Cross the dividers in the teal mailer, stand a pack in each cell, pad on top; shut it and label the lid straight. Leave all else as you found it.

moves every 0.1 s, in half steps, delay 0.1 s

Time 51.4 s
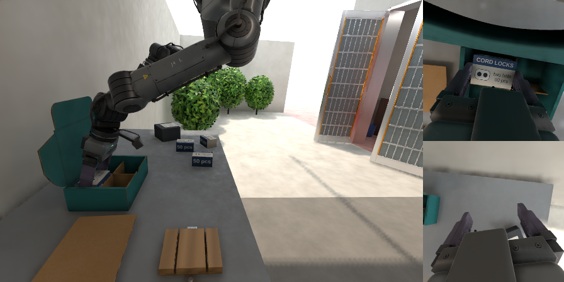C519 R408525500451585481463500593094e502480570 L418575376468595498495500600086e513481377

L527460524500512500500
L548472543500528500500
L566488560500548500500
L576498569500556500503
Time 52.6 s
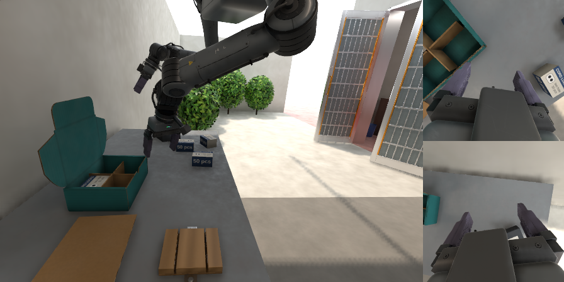C519 R408525499451585480463500593094e502480570 L462568414480595525580501560089e541474365

L587502571498550499500
L587502571498552499504
L584502572501552498500
L580504567501548498500
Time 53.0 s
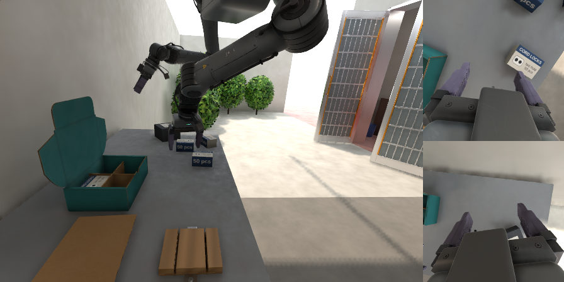C519 R408525499451585481463500593094e502480570 L479568428490595529595501530093e544473365

L572502561500544500500
L551502542500530500500
L524500519500514500500
hold
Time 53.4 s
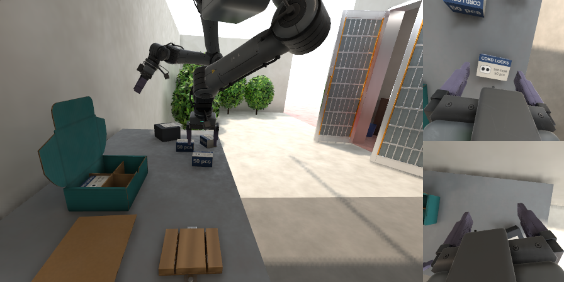C519 R408525500451585481463500593094e502480571 L494569441500595531600501499093e545474367

hold
hold
L498524496501498498500
L496544492
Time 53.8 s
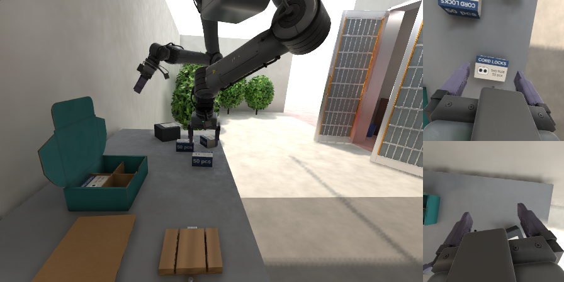C519 R408525499451585481463500593094e502480571 L495569441500595531600500497093e544475368

L495544494
L497536498500498500500
L498534499
L501530498
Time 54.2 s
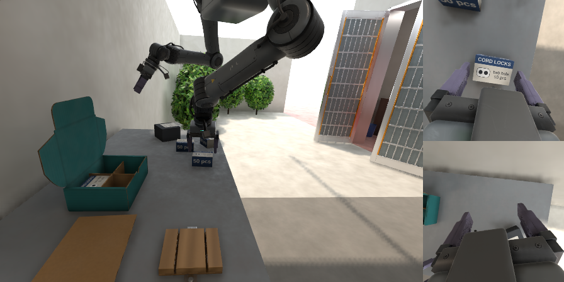C519 R408525499451585481463500593094e502480571 L494578440501595531600500498093e543477370

L498518499
hold
hold
L501498498500500500488
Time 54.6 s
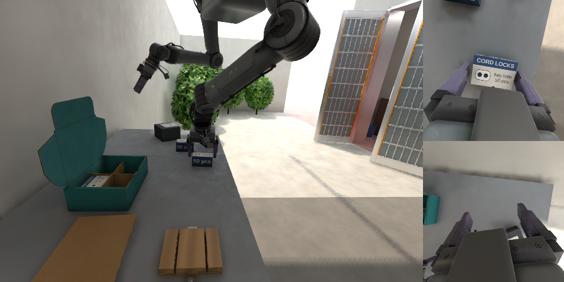C519 R408525499451585481463500593094e502480571 L494582440501595531600500499093e542478371

hold
L500500500
hold
hold
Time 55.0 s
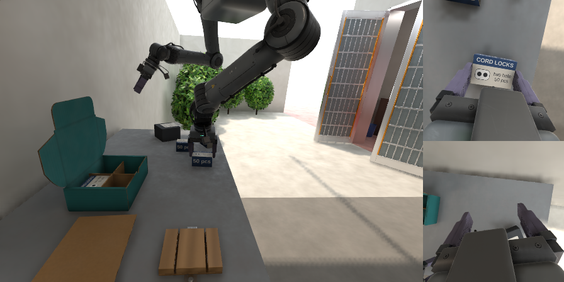C519 R408525499451585480463500593094e502480571 L494582440501595531600500499083e542478371

hold
L500476500500498500500
L500448500500494500500
L498422499500488500500
L496404499500482500500
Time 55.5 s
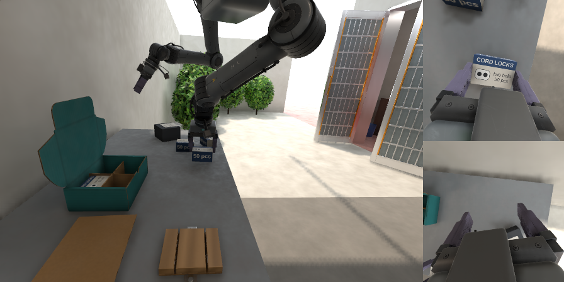C519 R408525499451585480463500593094e502480570 L494574440500595531600500502083e544476369

L481398492500474500500
L462406481500468500500
L437436469501456498500
L414468459501444498500
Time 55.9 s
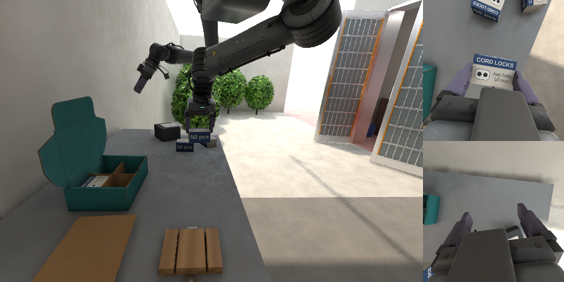C519 R408525499451585480463500593094e502480570 L486552436491595530596500528083e547471363

L403492453500440500500
L400506448500444500500
L398512447500446500500
L398514447500446500500
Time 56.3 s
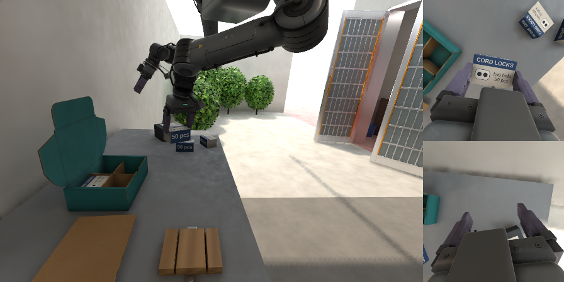C519 R408525499451585481463500593094e502480571 L467552426481595525578499562083e544473365

L398514447500446500500
L399512446499446502500
L399512446499446502500
L401512447500448500500
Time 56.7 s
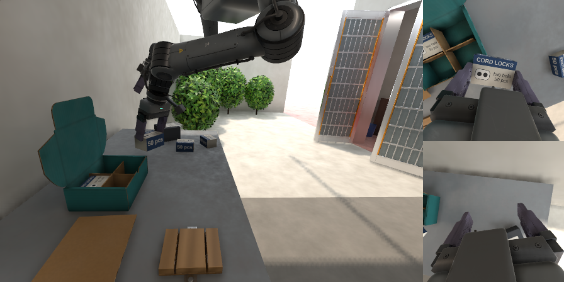C519 R408525499451585481463500593094e502480571 L444555414473595515546499589083e535479371

L401512447500448500500
L404512446499448502500
L413512450497452501500
L429510459498460499500
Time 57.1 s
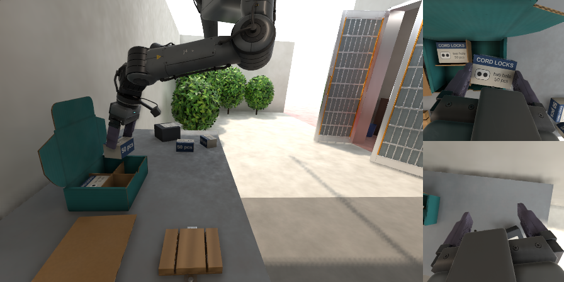C519 R408525499451585481463500593094e502480571 L423559403469595504509499600083e523483378

L458504476500476500500
hold
L500500500
hold
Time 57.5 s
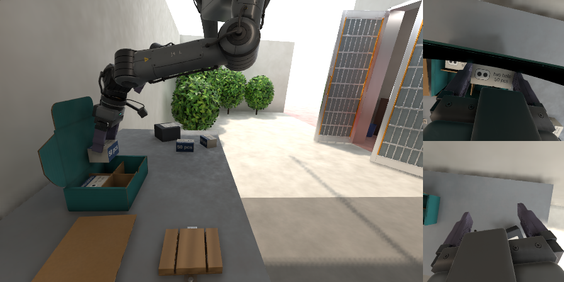C519 R408525499451585481463500593094e502480571 L416559399469595499493499600083e515484382

L500502500
L506518499498502503500
L510534500497502505500
L507540500
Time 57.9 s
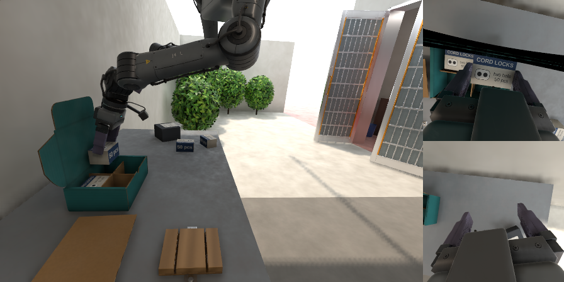C519 R408525499451585481463500593094e502480571 L416562399468595498494500600083e515484381

L503538499
L499532497
L502528494
L501524496
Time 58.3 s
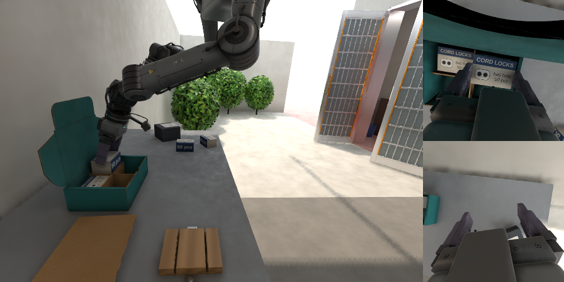C519 R408525500451585481463500593094e502480571 L417570398467594498495501600083e515483381

L498522499
L500520500
L500518500
L500510500
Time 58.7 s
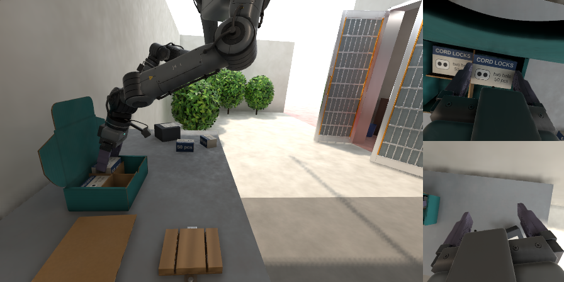C519 R408525499451585481463500593094e502480571 L417576398467594498495501600083e513484382

hold
hold
L501500498
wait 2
L500500500500500500503
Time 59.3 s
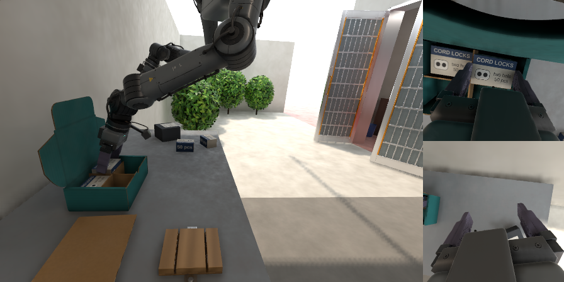C519 R408525499451585481463500593094e502480571 L417576398467594498495501600083e513484382

hold
L499488502
L499470502
L508460510500504500500
L520460528499512497500
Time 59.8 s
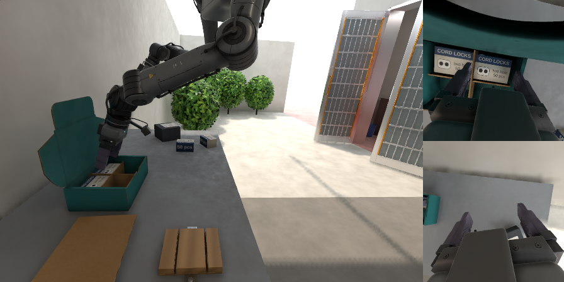C519 R408525499451585480463500593094e502480570 L417572398467594498495501600086e514484382

L534472553498528496500e521498487
L547486573496546495500e516496484
L555496586496554495503
L559502591496552495500
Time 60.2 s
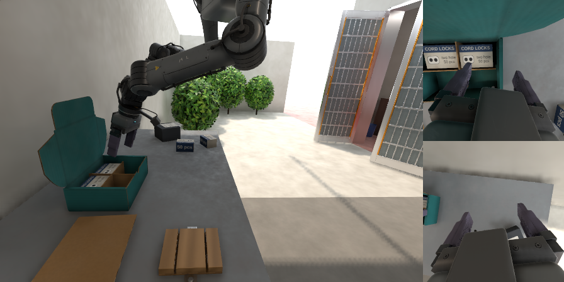C519 R408525499451585480463500593094e502480570 L425567411470595504521503598086e518483379

L561504592496550495500
L561504592495550494500
L561504592495550494504
L559504594496550495500
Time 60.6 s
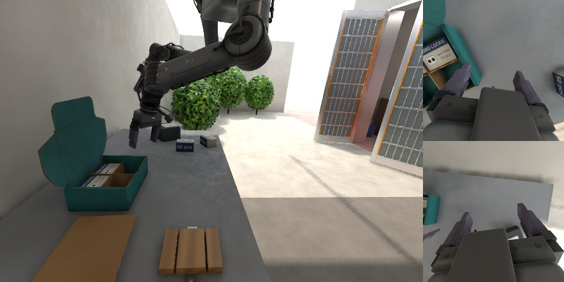C519 R408525499451585481463500593094e502480570 L440567433477597511560505580090e520484380

L561502592496550495500
L562502591496550495500
L562504591496550495500
L562504591496550495500
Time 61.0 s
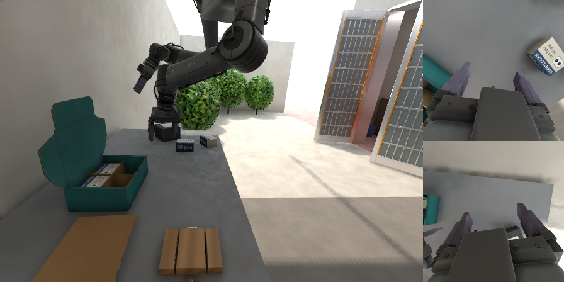C519 R408525499451585481463500593094e502480570 L452568451485598515583505555090e518485383

L560502589495550494503
L560502589496550492500
L556504584496546495504e472508549
L551502574498542496500e474504545
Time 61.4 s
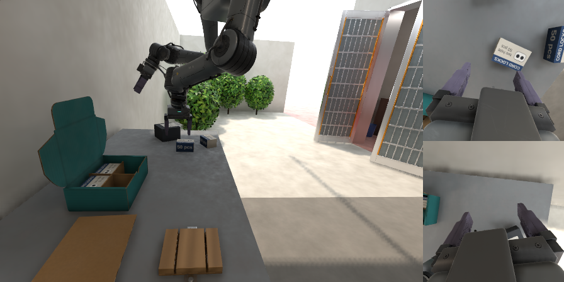C519 R408525500451585481463500593094e502480570 L467569473496599515599502516094e512488395

L538502550498530496500
L517500524
hold
L501500498500500500500
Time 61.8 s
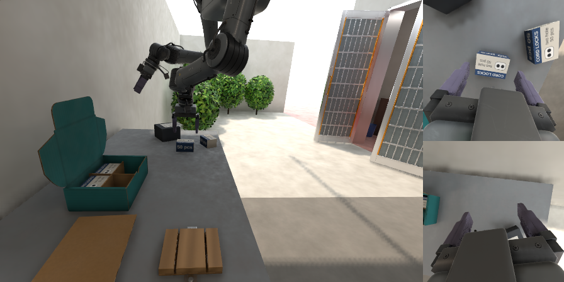C519 R408525500451585481463500593094e502480571 L472569480499599514600500502094e510488400

L500500500
hold
L498512499
L499534494
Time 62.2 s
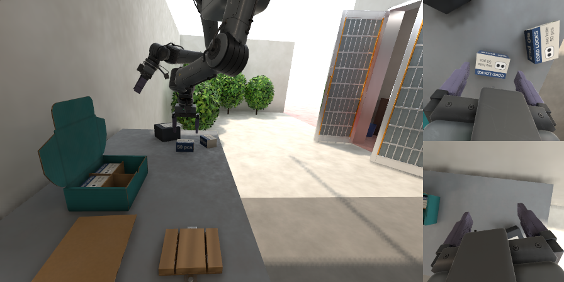C519 R408525499451585481463500593094e502480571 L472569480499599514600500502094e510488400

L497544493498500499500
L497540493
L498534499
L501534498
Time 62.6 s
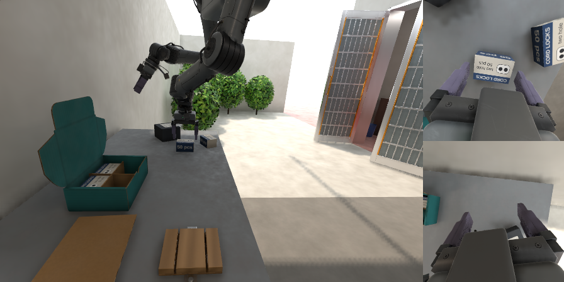C519 R408525500451585481463500593094e502480571 L471578479500599514600500502094e507488400

L500524500
L500510500
hold
hold
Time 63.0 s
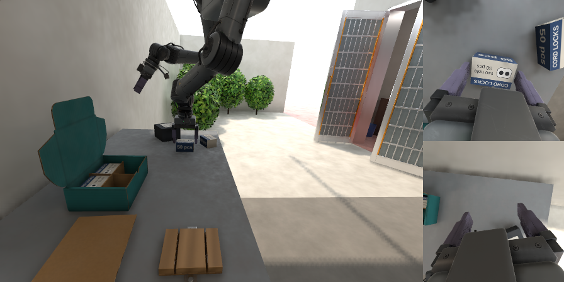C519 R408525499451585481463500593094e502480571 L471582479500599514600500502094e506488402

L500500500500500500487
hold
hold
hold
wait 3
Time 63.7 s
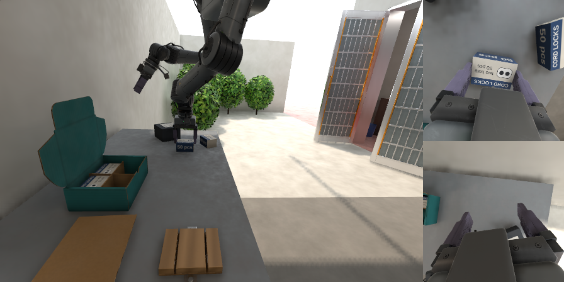C519 R408525499451585481463500593094e502480571 L471582479500599514600500502083e506488402

hold
L498476496500498500500
L495456487500494500500
L484452455500480500500
L474460424500466500500
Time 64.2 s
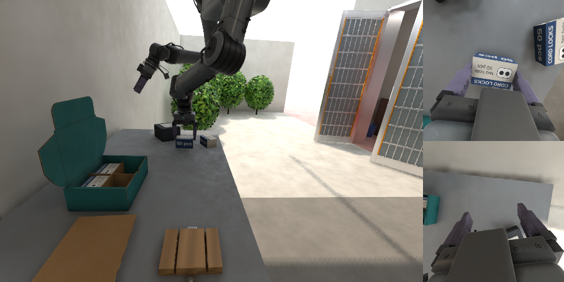C519 R408525500451585480463500593094e502480571 L470576477499599514600500506083e508488399

L466466404500460500500
L464472400501458498500
L464474400500458500500
L465474399500460500500e527488458
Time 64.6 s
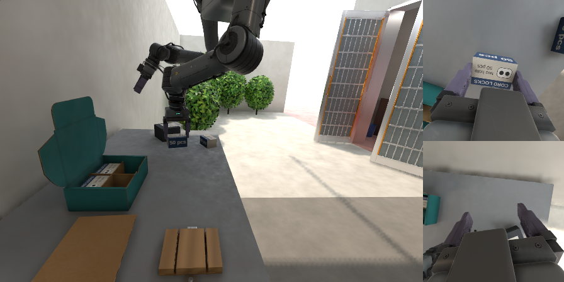C519 R408525499451585480463500593094e502480570 L463569456495599513593500536083e517486388

L465474399500460500500
L462474399500460500500
L464476400498460499500
L464476400498460499500
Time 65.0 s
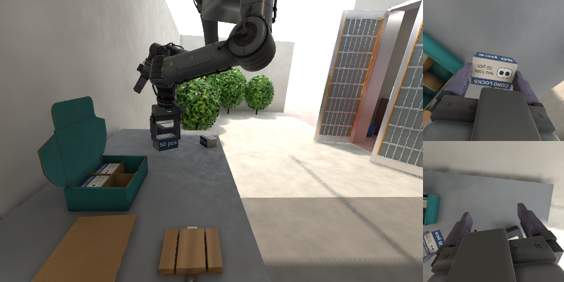C519 R408525499451585480463500593094e502480570 L455563434491599511578500563083e523484380

L465476399500460500500
L465474399500460500500
L465474399500460500500
L464474400500460500500
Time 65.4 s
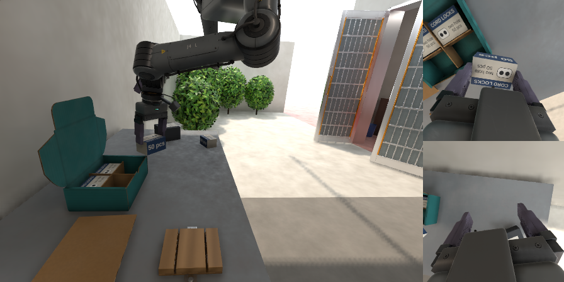C519 R408525499451585480463500593094e502480570 L447557409488599508552499586083e524481374

L463474398498460499500
L463476398500458500500
L465488399500454500500
L469502404497450501500
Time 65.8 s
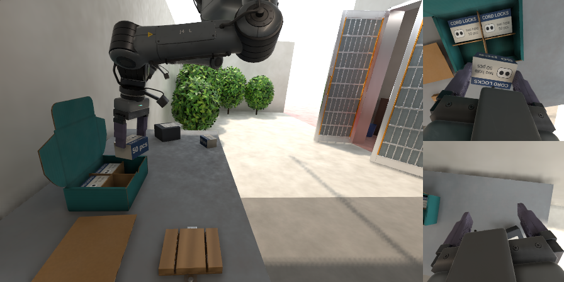C519 R408525499451585480463500593094e502480570 L440552389487599505526499597083e522479370

L477528431497454501500
L487550459500464500500
L494538484500480500500
L498512496
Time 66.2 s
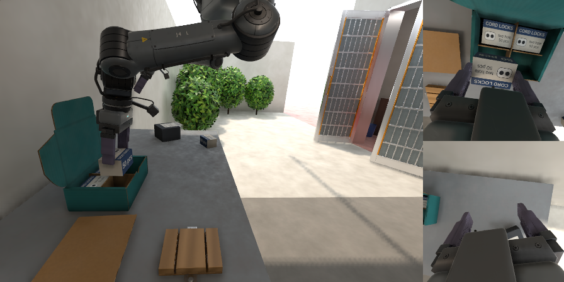C519 R408525500451585481463500593094e502480570 L435559375487599500495499600083e520478370

hold
hold
hold
hold
L499520502
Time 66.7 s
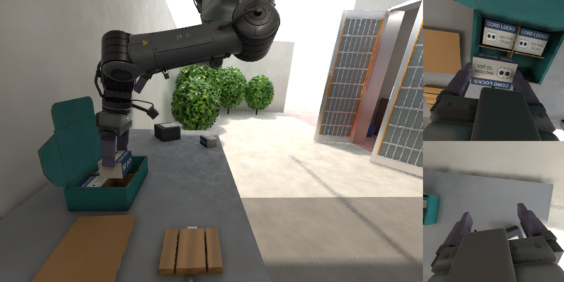C519 R408525500451585481463500593094e502480570 L435560375486599499494500600083e520478370

L497538501499500497500
L499544502
L499540502
L502536504
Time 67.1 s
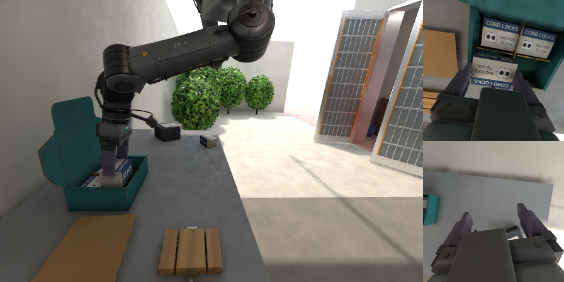C519 R408525500451585481463500593094e502480570 L435567375488599499494500600083e518479371

L499528504
L499522504
L499520502
L499522502
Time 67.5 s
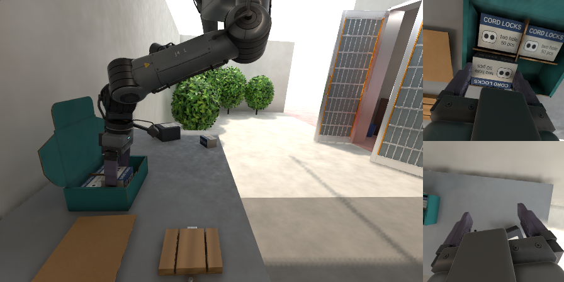C519 R408525499451585481463500593094e502480570 L435574376488599499494500600083e517479372

L500520500
L500510500
hold
L500500500
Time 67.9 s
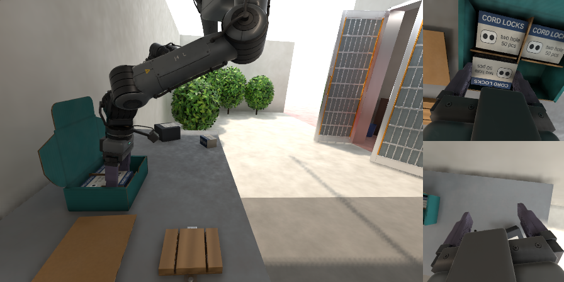C519 R408525499451585481463500593094e502480570 L435577376487599499494500600083e516480373

hold
L500500500500500500503
L500500500
L500496500
L500478500
L502462504
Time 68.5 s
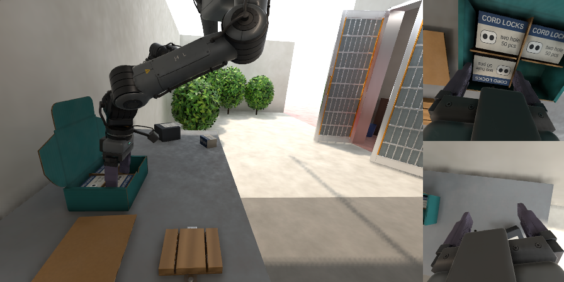C519 R408525500451585481463500593094e502480570 L435576377487599499494500600086e517480373

L515458525500498500500
L527464552500494500500
L541480579500492500500
L549492594500490500503
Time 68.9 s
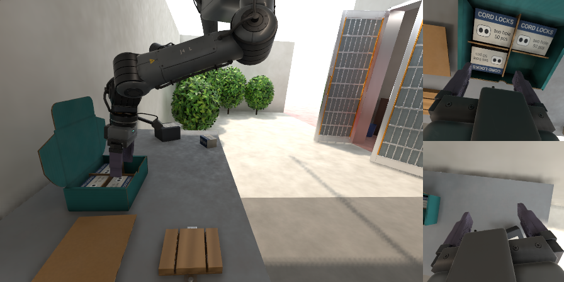C519 R408525499451585480463500593094e502480570 L438568382487599499492500600086e522480373

L553500599500488500500
L553502599500490500500
L552502598502490501500
L552502598502490501500e531502511
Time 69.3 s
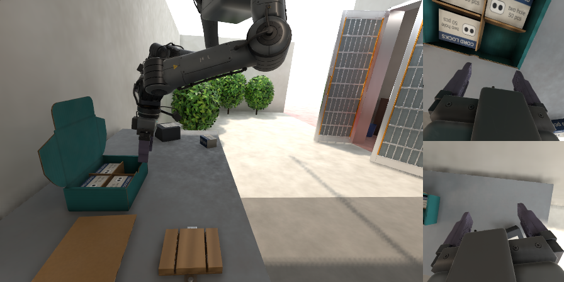C519 R408525499451585481463500593094e502480570 L449567403487599497485501599086e533484380

L552502598500490500500
L550502597500490500500
L552502598500490500500
L553502599500490500500
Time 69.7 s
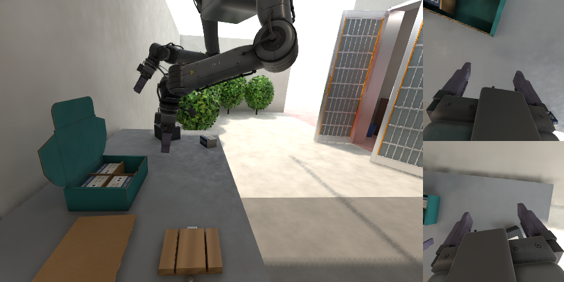C519 R408525499451585481463500593094e502480570 L460568425487599497477500597089e538484382

L552502598500492500500
L550502597500492500500
L552502598502490501500
L553502599502490501503
